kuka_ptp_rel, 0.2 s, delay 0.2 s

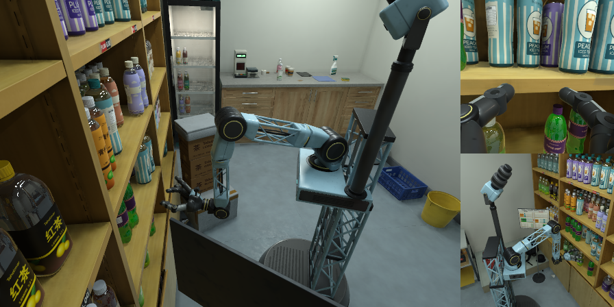R joints -27 69 -1 114 18 -101 91, 782 270 975, 97 16 16, 16 -99 0, 66, tips 0 -46 176, 30 124 157, 0 43 178, -30 125 157. Torso joints 612. Base. Camera 274 1145 1832, 19 -83 -52, -97 -24 3

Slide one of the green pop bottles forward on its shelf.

PTP_REL {A1 1.78, A2 4.43, A3 -0.39, A4 -5.95, A5 -0.61, A6 0.93, A7 0.31}
GRIP(65.7)
